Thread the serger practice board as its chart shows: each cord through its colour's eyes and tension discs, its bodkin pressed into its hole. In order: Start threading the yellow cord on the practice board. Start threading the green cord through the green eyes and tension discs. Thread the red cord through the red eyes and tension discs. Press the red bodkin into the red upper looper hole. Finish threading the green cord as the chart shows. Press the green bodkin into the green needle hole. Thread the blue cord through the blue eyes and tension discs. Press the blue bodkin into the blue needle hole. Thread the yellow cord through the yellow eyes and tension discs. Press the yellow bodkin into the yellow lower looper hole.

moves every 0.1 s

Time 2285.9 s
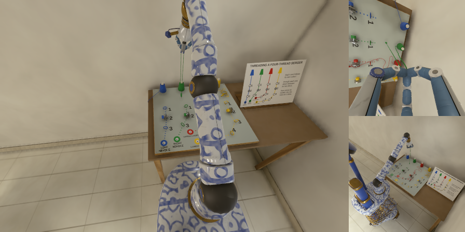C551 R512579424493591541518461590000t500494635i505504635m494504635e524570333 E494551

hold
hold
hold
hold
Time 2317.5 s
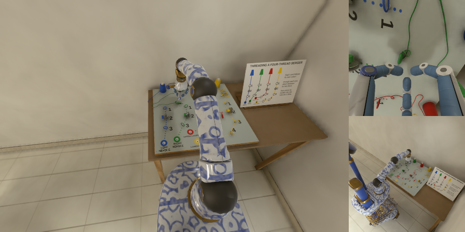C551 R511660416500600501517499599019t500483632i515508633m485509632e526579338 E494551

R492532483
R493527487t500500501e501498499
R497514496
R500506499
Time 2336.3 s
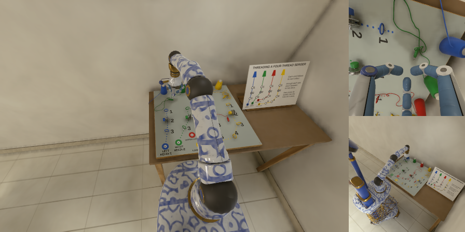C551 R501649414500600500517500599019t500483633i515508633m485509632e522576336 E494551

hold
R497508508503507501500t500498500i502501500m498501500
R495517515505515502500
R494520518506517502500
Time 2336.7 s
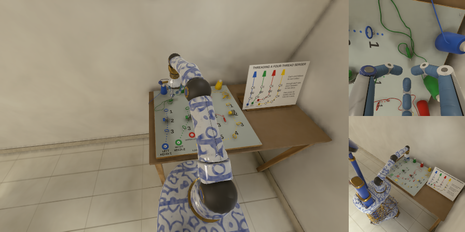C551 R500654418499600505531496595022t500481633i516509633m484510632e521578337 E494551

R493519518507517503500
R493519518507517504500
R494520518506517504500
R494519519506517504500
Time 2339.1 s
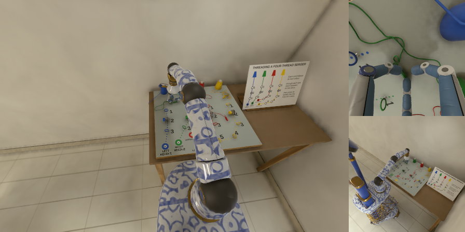C551 R499667417500600500564500577023t500481633i517509633m483510632e518586340 E494551

hold
hold
hold
R501502493
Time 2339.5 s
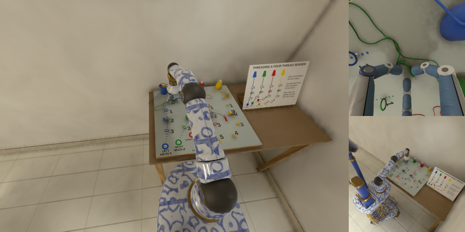C551 R499667417500600500564500577023t500481633i517509633m483510632e518586340 E494551

R503504488
R502507491
R501510497
R500507500
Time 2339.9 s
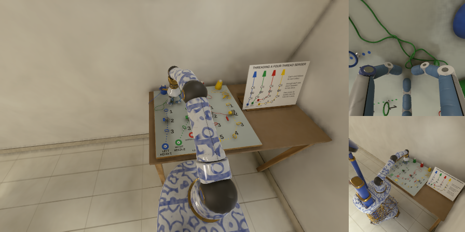C551 R500670413500600500564500577023t500481633i517509633m483510632e518582338 E494551

hold
hold
hold
hold
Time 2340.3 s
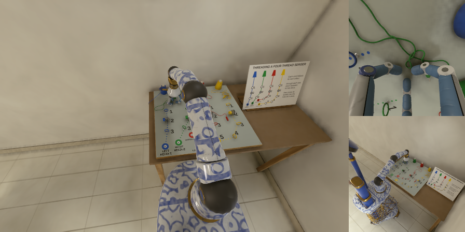C551 R500670414500600500564500577023t500481633i517509633m483510632e518582339 E494551

R500494500
R500490500
R500492500
hold
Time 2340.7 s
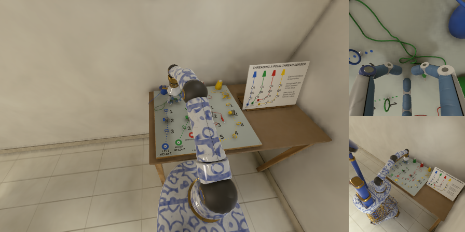C551 R500668414500600500564500577023t500481633i517509633m483510632e518581338 E494551

hold
hold
hold
hold
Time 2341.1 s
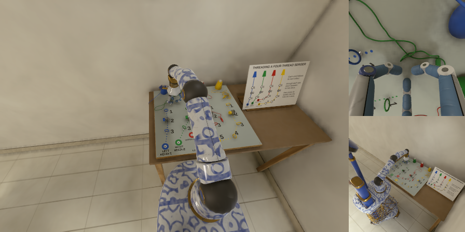C551 R500668414500600500564500577023t500481633i517509633m483510632e518581338 E494551

hold
hold
hold
hold
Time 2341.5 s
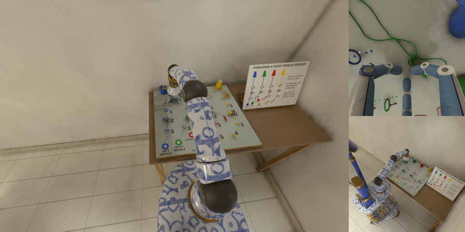C551 R500668414500600500564500577023t500481633i517509633m483510632e518581338 E494551

hold
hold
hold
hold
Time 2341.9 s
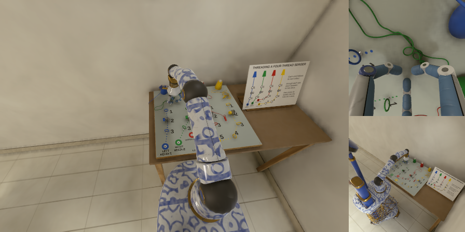C551 R500668414500600500564500577023t500481633i517509633m483510632e518581338 E494551

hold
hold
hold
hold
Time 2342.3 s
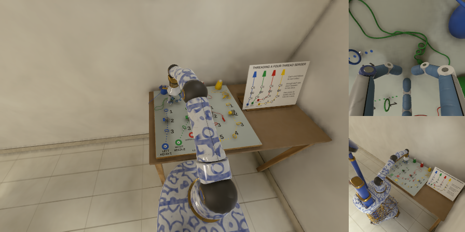C551 R500668414500600500564500577023t500481633i517509633m483510632e518581338 E494551

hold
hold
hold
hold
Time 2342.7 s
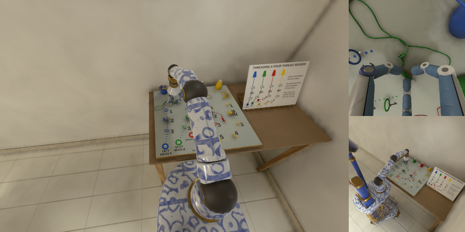C551 R500668414500600500564500577023t500481633i517509633m483510632e518581338 E494551

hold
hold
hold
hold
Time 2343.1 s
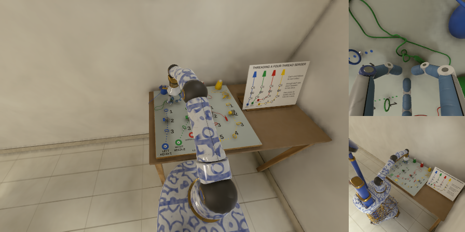C551 R500668414500600500564500577023t500481633i517509633m483510632e518581338 E494551

R507500502
R512501503
R509505502
R503509501
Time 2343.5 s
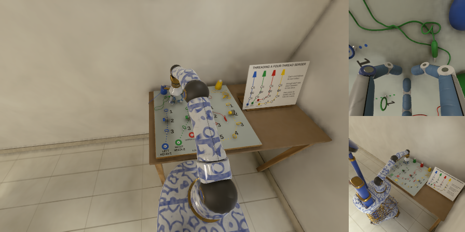C551 R503669414500600500564500577023t500481633i517509633m483510632e520582339 E494551

R500507500
hold
hold
hold
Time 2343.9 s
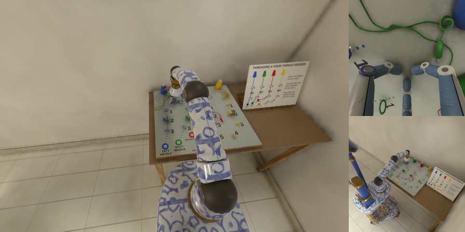C551 R503671414500600500564500577023t500481633i517509633m483510632e520583339 E494551

hold
R500494500
R500490500
R500492500
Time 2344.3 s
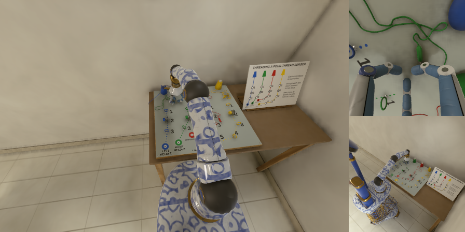C551 R503668415500600500564500577023t500481633i517509633m483510632e520582339 E494551

hold
hold
hold
hold
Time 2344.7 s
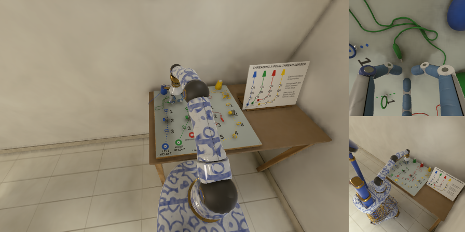C551 R503668415500600500564500577023t500481633i517509633m483510632e520582339 E494551

hold
R498500501
R484500508
R472501514
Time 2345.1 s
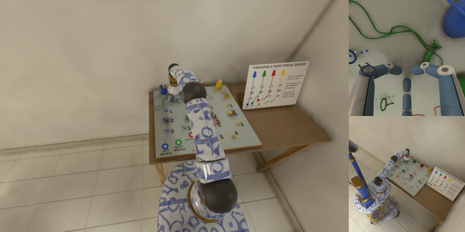C551 R498668417500600500564500577023t500481633i517509633m483510632e518585340 E494551

R479506510
R493509503
R500506500
R500503500
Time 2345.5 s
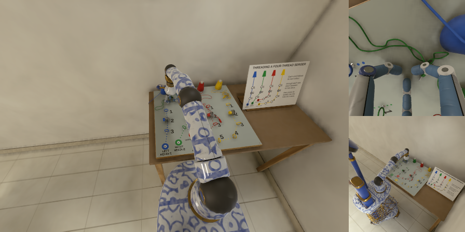C551 R495670419500600500564500577023t500481633i517509633m483510632e515592342 E494551

hold
hold
R500499500
hold
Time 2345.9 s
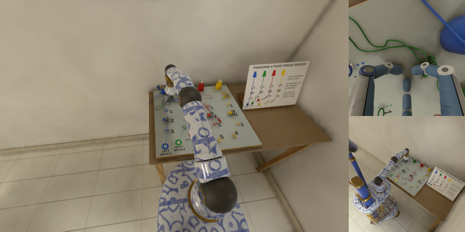C551 R495671419500600500564500577023t500481633i517509633m483510632e515592342 E494551

hold
R500494500
R500490500
R500492500
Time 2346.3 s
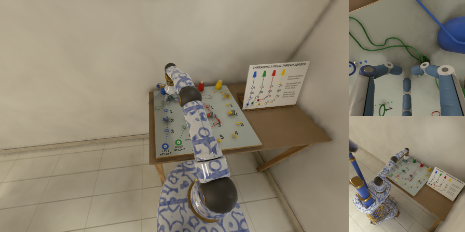C551 R495668419500600500564500577023t500481633i517509633m483510632e515591341 E494551

hold
hold
hold
hold
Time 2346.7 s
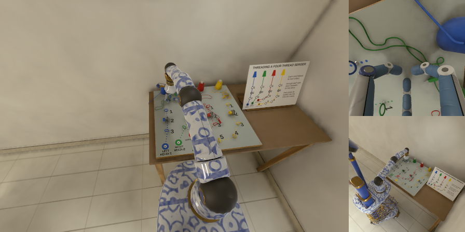C551 R495668419500600500564500577023t500481633i517509633m483510632e515591341 E494551

hold
hold
hold
R502500502501500500500
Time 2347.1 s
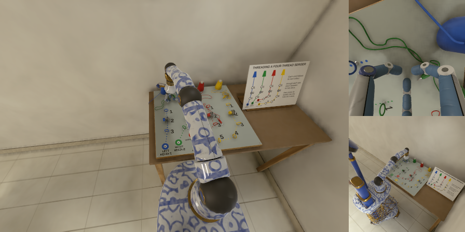C551 R495668419500600500564500577023t500481633i517509633m483510632e515591341 E494551

R510499513506500501500
R518497524511500502500
R521496528513500502500
R520496527513500502500
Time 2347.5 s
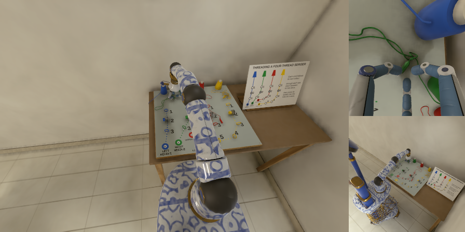C551 R502667429498599515564490576023t500481633i517509633m483510632e519589341 E494551

R513497517509500502500
hold
hold
hold
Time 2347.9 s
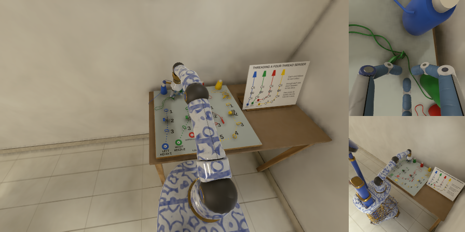C551 R504666432496598520564487576023t500481633i517509633m483510632e521587341 E494551

hold
hold
hold
R492500495497500499500
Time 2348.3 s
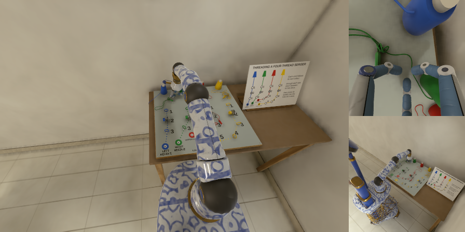C551 R504666432496598520564487576023t500481633i517509633m483510632e521587341 E494551

R484500490494500499500
R481500489493500499500
R483500489494500499500
R490501493496500500500
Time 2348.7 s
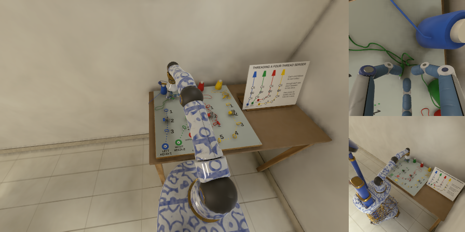C551 R497667427498599511564493577023t500481633i517509633m483510632e517591342 E494551

hold
R500500500
hold
hold
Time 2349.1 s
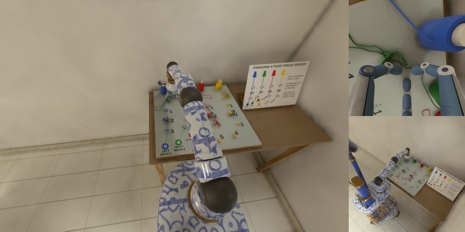C551 R496667427497599510564494577023t500481633i517509633m483510632e516593342 E494551

hold
hold
hold
hold
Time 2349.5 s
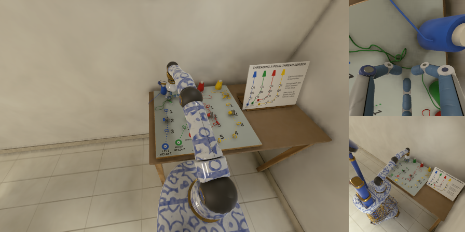C551 R496667427497599510564494577023t500481633i517509633m483510632e516593342 E494551

R493491492498500499500
R486483484496500499500
R481484478494500499500
R481493477493500498500
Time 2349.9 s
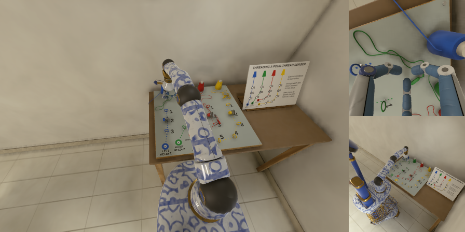C551 R490661420499600504564498577023t500481633i517509633m483510632e514588340 E494551

R485508483495500499500
R492519490497500500500
R497515496
hold
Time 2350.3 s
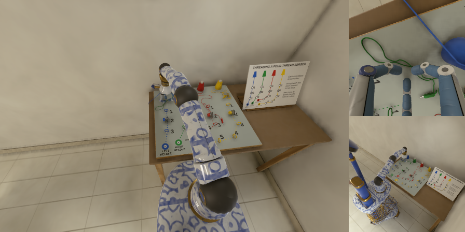C551 R487667415500600500564500577023t500481633i517509633m483510632e511589339 E494551

R500500500
hold
hold
hold
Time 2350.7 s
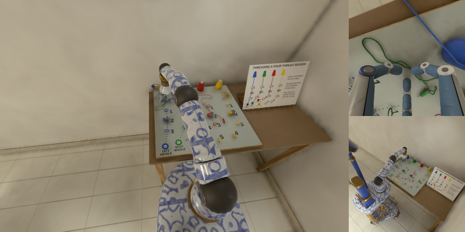C551 R487667416500600500564500577023t500481633i517509633m483510632e511589339 E494551

hold
hold
hold
hold
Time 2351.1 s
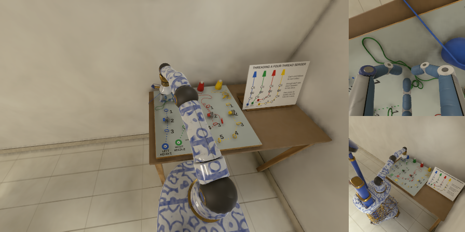C551 R487667416500600500564500577023t500481633i517509633m483510632e511589339 E494551

hold
hold
hold
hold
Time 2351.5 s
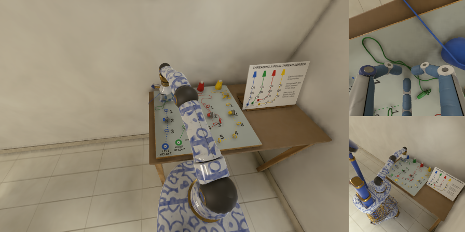C551 R487667416500600500564500577023t500481633i517509633m483510632e511589339 E494551

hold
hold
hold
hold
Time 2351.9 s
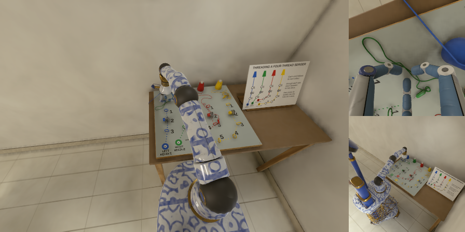C551 R487667416500600500564500577023t500481633i517509633m483510632e511589339 E494551

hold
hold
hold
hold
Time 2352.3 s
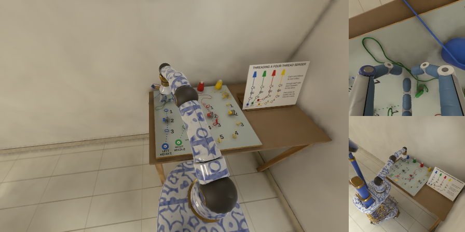C551 R487667416500600500564500577023t500481633i517509633m483510632e511589339 E494551

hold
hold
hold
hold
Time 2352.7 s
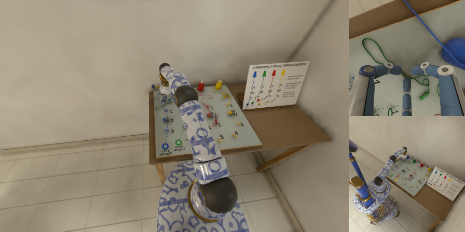C551 R487667416500600500564500577023t500481633i517509633m483510632e511589339 E494551

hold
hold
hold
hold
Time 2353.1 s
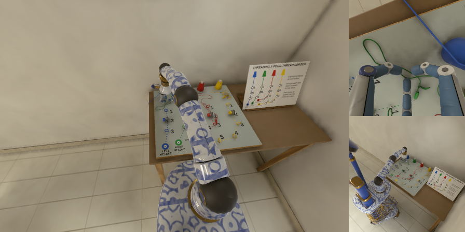C551 R487667416500600500564500577023t500481633i517509633m483510632e511589339 E494551

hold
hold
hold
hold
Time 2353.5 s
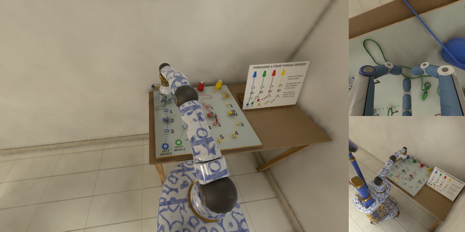C551 R487667416500600500564500577023t500481633i517509633m483510632e511589339 E494551

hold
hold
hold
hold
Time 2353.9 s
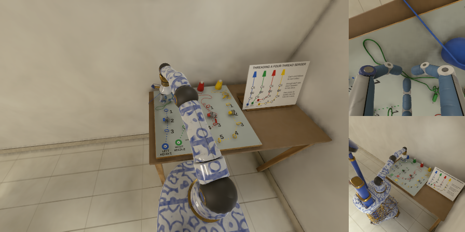C551 R487667416500600500564500577023t500481633i517509633m483510632e511589339 E494551

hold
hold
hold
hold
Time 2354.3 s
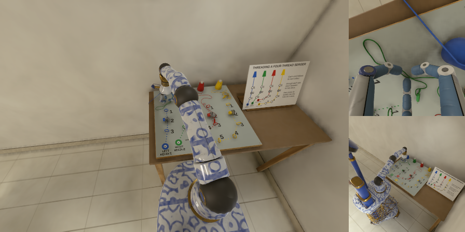C551 R487667416500600500564500577023t500481633i517509633m483510632e511589339 E494551

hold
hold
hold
R514500504t500498500i502501500m498501500
